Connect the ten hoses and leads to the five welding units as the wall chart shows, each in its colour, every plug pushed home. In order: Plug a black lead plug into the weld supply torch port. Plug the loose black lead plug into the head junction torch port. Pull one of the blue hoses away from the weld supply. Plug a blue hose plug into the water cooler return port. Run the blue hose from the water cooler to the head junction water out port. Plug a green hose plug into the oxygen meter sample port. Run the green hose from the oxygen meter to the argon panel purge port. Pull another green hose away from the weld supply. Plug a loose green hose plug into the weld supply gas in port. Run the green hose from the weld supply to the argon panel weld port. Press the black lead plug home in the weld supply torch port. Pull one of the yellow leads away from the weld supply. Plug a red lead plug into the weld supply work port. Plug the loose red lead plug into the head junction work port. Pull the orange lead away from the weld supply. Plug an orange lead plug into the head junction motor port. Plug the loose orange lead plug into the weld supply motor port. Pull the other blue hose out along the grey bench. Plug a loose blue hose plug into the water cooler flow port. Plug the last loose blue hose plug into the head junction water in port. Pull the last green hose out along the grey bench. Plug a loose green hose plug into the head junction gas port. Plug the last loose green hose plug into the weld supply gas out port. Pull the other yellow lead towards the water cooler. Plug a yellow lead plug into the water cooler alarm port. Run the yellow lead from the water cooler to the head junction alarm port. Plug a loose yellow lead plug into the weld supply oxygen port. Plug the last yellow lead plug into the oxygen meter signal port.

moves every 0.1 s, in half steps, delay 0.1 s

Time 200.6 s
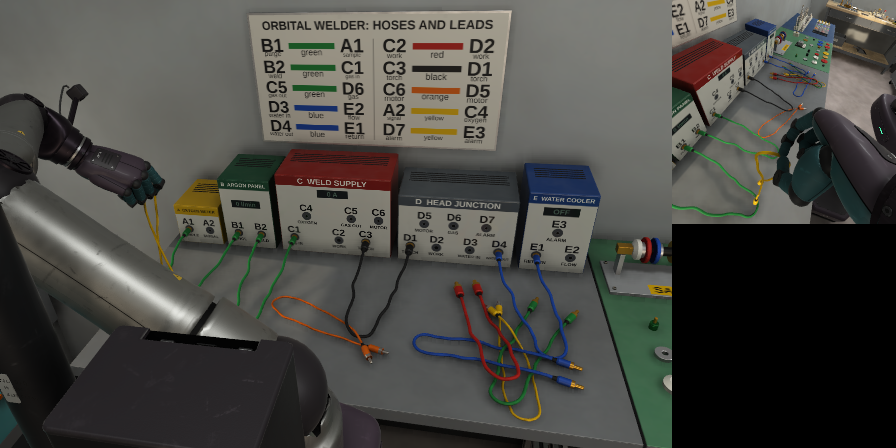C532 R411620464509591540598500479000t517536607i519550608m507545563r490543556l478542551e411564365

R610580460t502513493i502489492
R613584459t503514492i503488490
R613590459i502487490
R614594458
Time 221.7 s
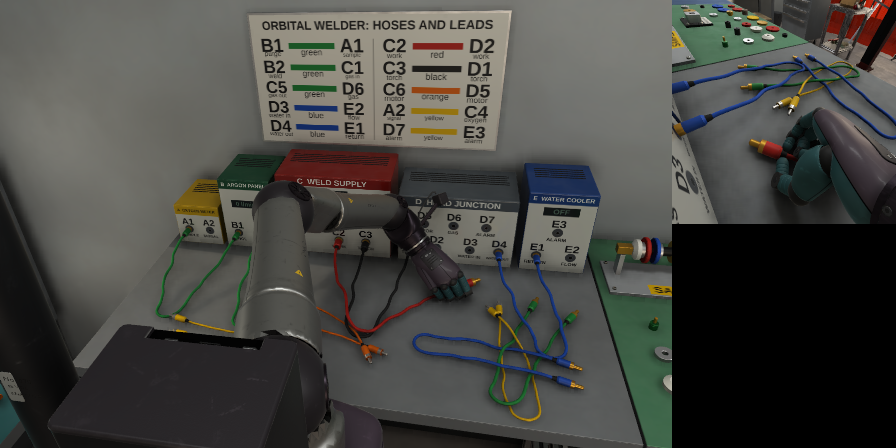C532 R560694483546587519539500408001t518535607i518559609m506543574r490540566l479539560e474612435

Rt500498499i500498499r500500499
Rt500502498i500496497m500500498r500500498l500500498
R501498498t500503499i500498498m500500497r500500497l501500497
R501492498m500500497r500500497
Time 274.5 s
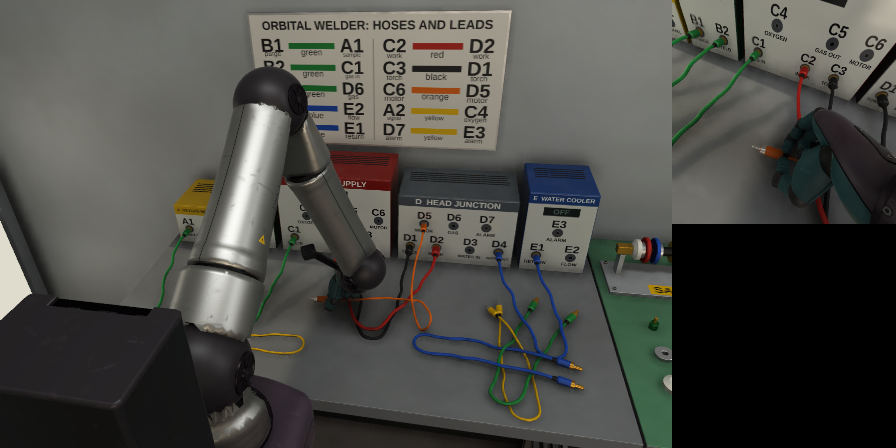C532 R488690472460591508520500598000t518535606i519554608m506543568r490541560l479539554e475564425

Rm500501500l500501500
Rm500500501r500501501
R501498498
hold
R501494498500504500500
R505474496500518500500t501504498i501497498
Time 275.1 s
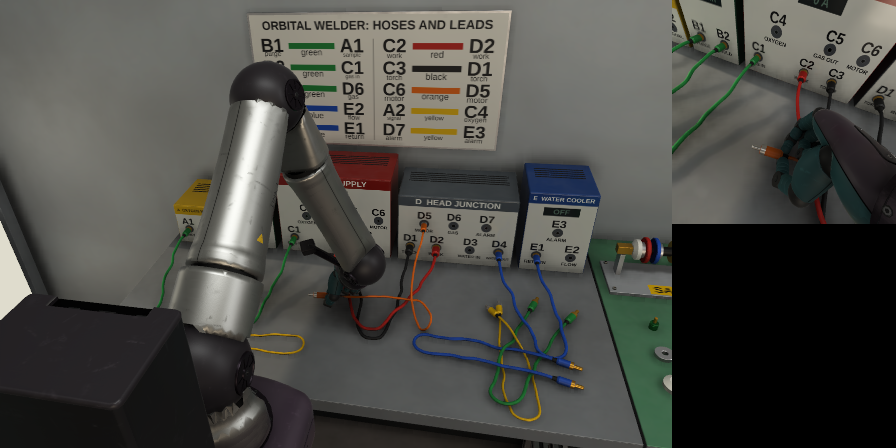C532 R487688472460591508520500598000t517535607i519554609m507544567r490542560l479540554e475562424

R509448497502538501500m500500499r499500499
R517422497500564500500t500504498i501496498e442430446
R525408502500586500500e417422434
R536416514500600500500r500500499e399440446
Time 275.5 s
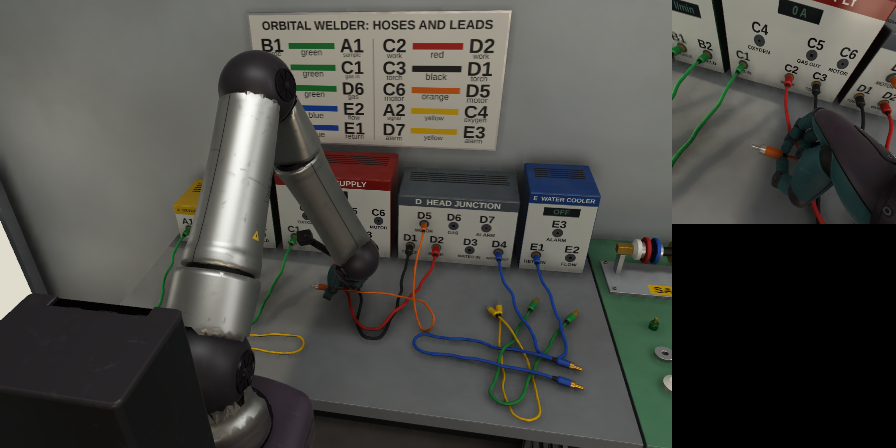C532 R489682473462591515537500593000t518535607i519554608m507544567r490542560l479540554e471556419

R550434526500608500500t501505498i501495497m500501499r500501498l500501499e386470470
R560460539501610503500t501506497m500501498l500501498e369510507
R567478551501610503500t501507497i501494496m500501497r500501498
R570490560502612501500r500501498
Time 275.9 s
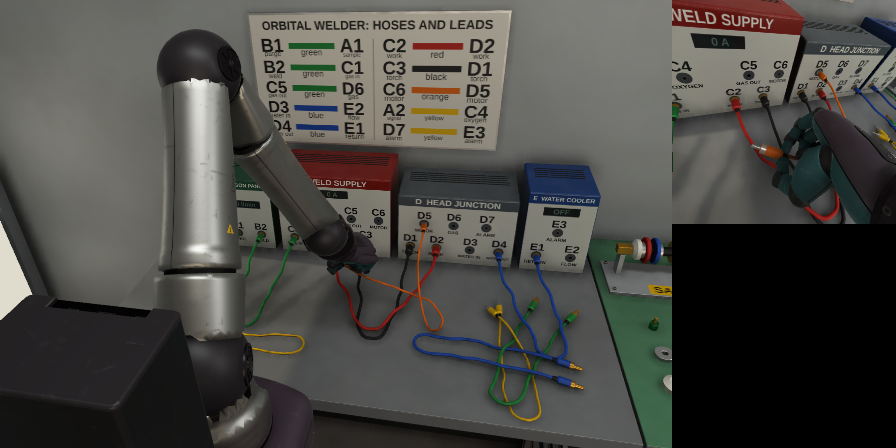C532 R497670477476591533581500559000t518535607i519554608m507544566r490542558l478541553e454549413

R570494572501610498500t501508496i501493496l500500499
R562498588501598498500m500500499
R552504599503582499500r500500499
R538508592501554498500
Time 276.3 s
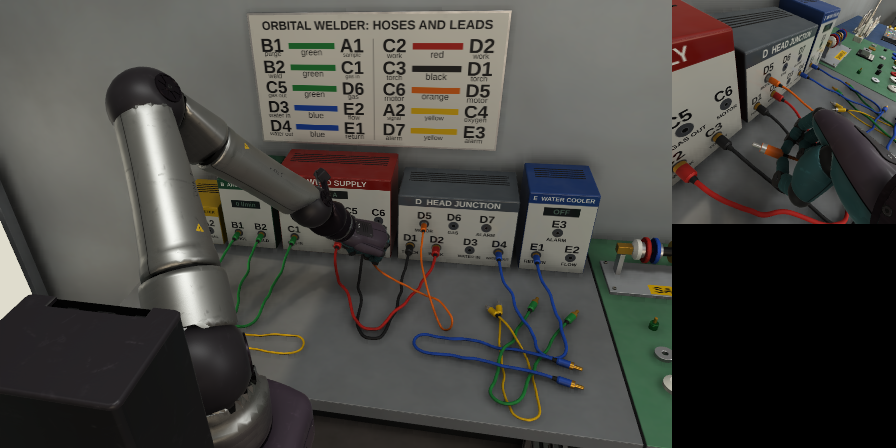C532 R510670488498591541600501503000t518535607i519554608m507545563r490543556l478541551e432564423

R524510576
R514506548501512498500
hold
Rt501505497i501495497
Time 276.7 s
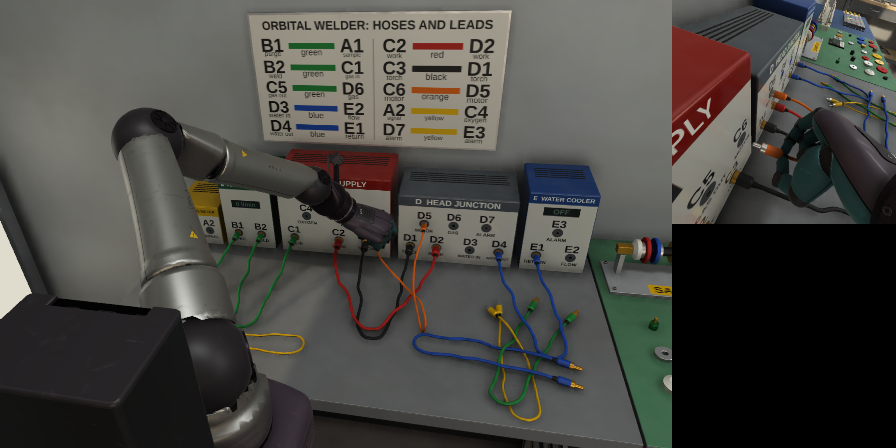C532 R515671501508591541598501480000t518535607i519554608m507545563r490543556l478541551e429579431

Rt500503498i500497498m500500501
Rm500500502r500499501l501500501
Rr500499502l501500502
hold
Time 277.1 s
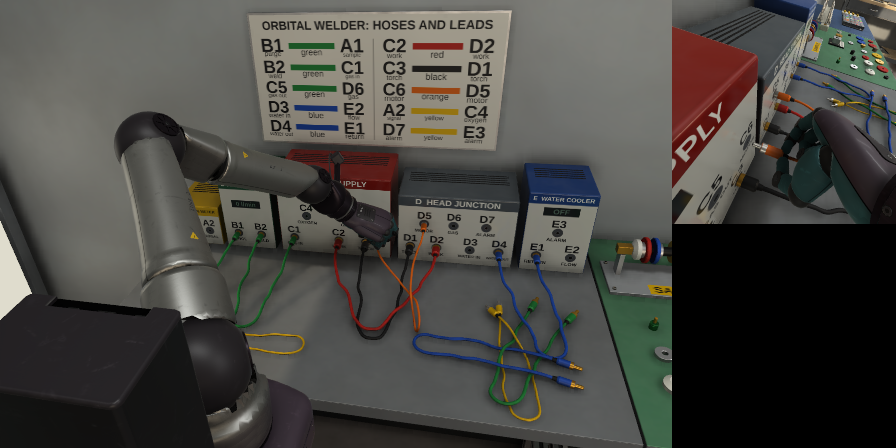C532 R515671503509591541598500479000t517535607i519554608m507545564r490543556l478541551e429580432

hold
R503500502
R506502506t501504498m500499501
R506502509
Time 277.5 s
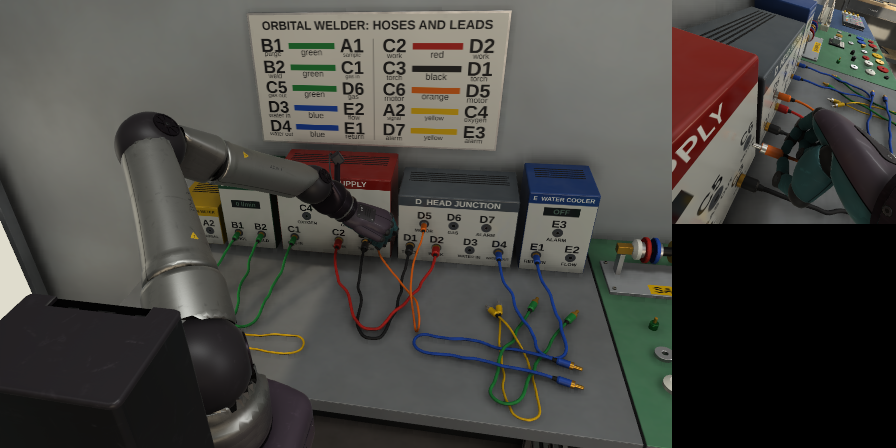C532 R516671503509591541598500479000t517535606i519554608m507545565r490542558l479541553e429580432

R505500511
R500494512
R498488511
R496484509
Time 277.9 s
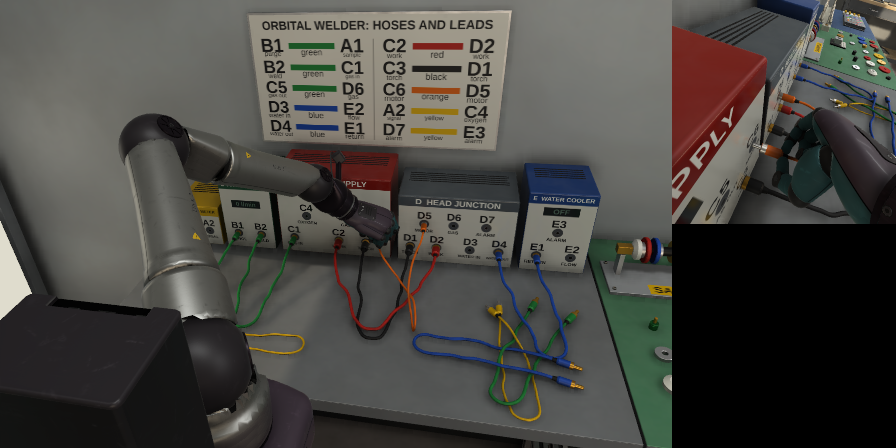C532 R516671505509591541598500479000t518535606i519554608m507544565r490542558l479541553e430581433

R497484512i501496498
Rt501505498i501495498m500501499
Rt501506497i501494497r500501499l500500499
Rt501507497m500501498r500501498
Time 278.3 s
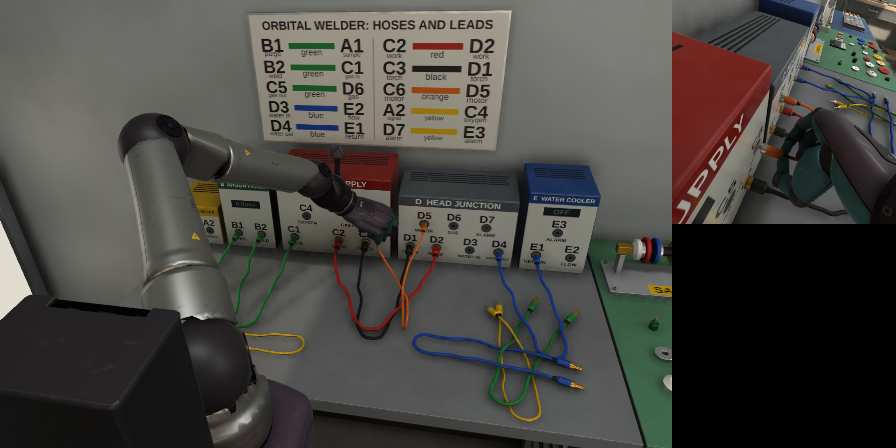C532 R516670506509591541598500479000t517535606i519555608m507544565r490542558l479541553e430581433

Ri501493496
Rl500500499
hold
Rt502509496i502491495
R498496506t502513493i503487492
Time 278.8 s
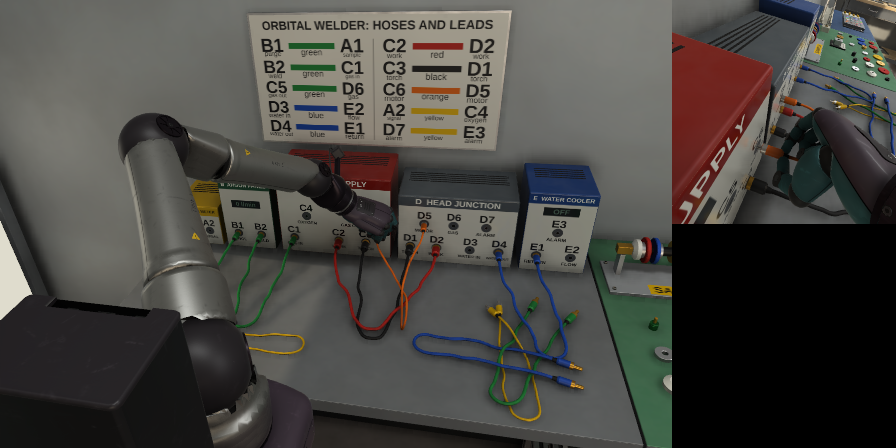C532 R516670506509591541598500479000t517535606i519555608m507545563r490543556l478541551e430581433

R497496508t502514492i503486491
R498496511
R498496513
R500494514
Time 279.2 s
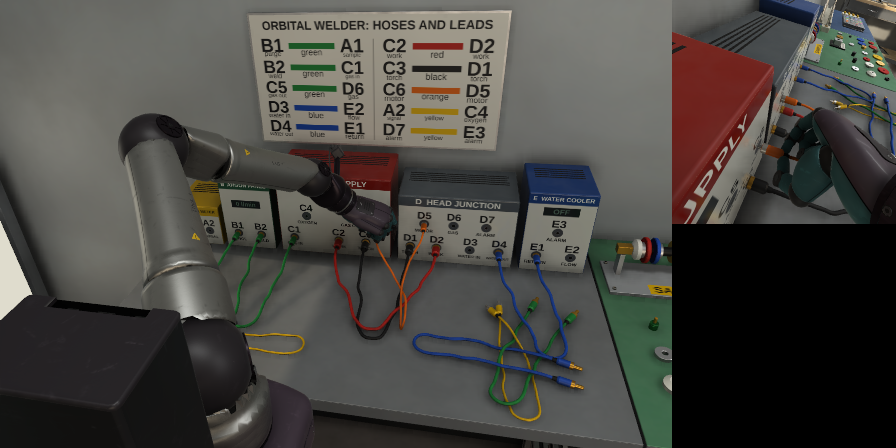C532 R515669506509591541598500478000t517536606i519555608m507545563r490543556l478541551e430581433

R499494516
R500494519
R500494519
R500494519
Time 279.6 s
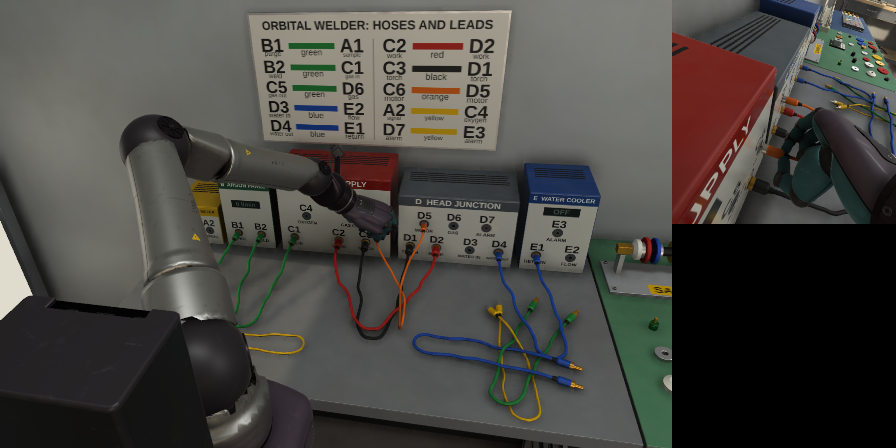C532 R516669507509591541598500478000t517536606i519555608m507545563r490543556l478541551e430582433

R500496512
R499496504
R501498498
R501498496
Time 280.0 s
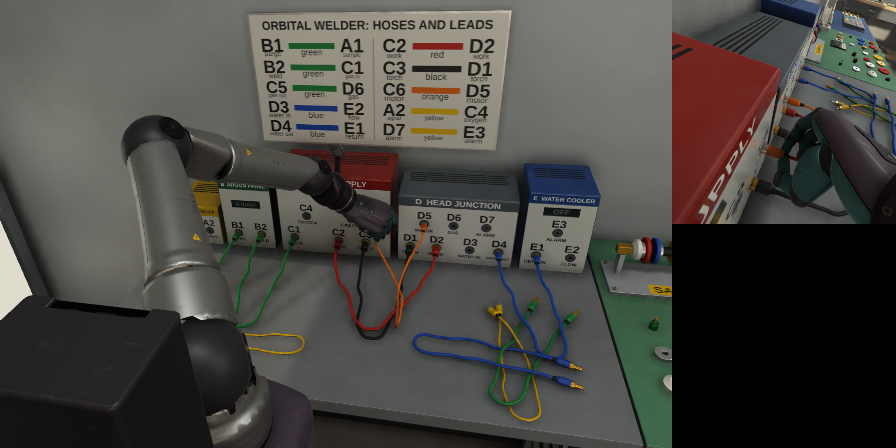C532 R516669508509591541598500478000t516536606i519555608m507545563r490543556l478541551e430582433

R500498493
hold
hold
Rt502510494i502490494m500500499l500501500
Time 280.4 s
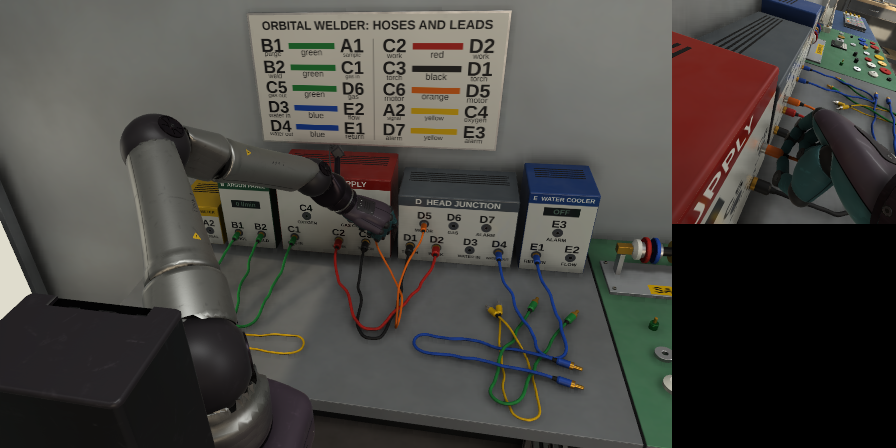C532 R516670507509591541598500479000t518536607i519554608m507545563r490543556l478541551e430581433

Rt502511494i503489493
Rt502513493i503488492
Rt502514492i503487491
Rt501511494i502490494
R501498498t501504498i501496498
R502498501t500499500i500501500
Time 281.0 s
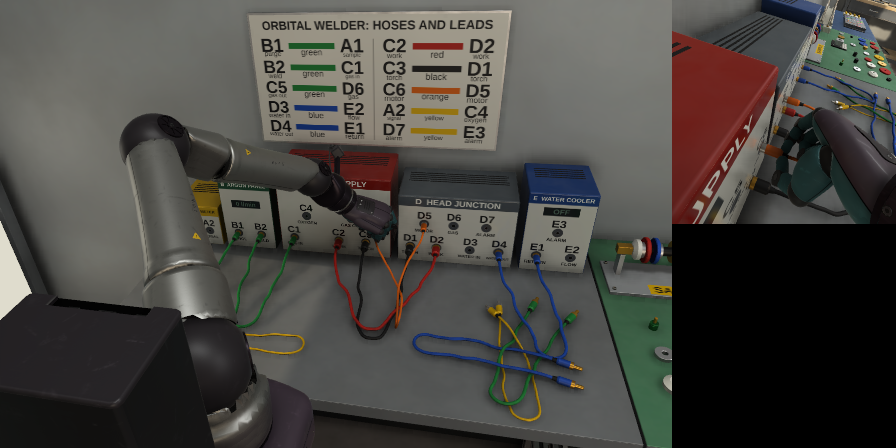C532 R515670507509591541598500479000t519536607i519555609m507545562r490543556l478542551e430581433

Rt500496500i499503500
Rt500494501i499505499
Rt499493500i498508499m500499505r500499502l501498503
Rt499499499i499506499m500498507r500498506l501497504
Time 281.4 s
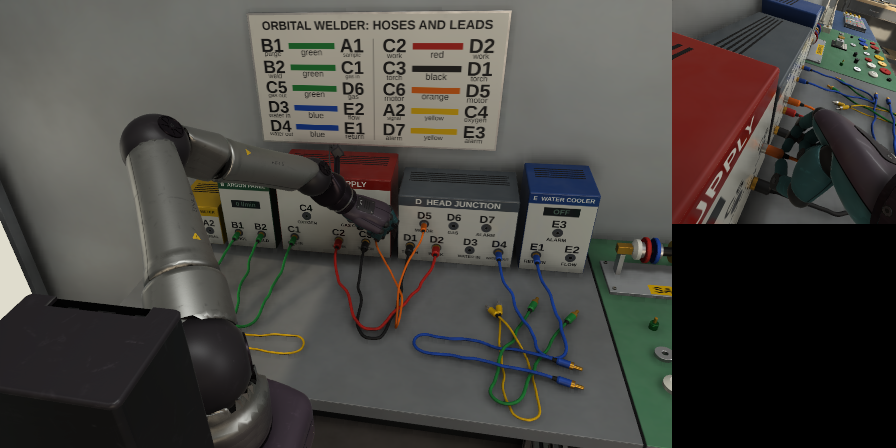C532 R515669508509591541598500479006t518531607i518559608m507545563r490543556l478542551e430581433

R502498497m500499508r500499505l500499503
Ri500500501m500500506l500500502
Rt500501500i500499500m500500504r500500502l500500502
Ri500499500m499500503r500500502
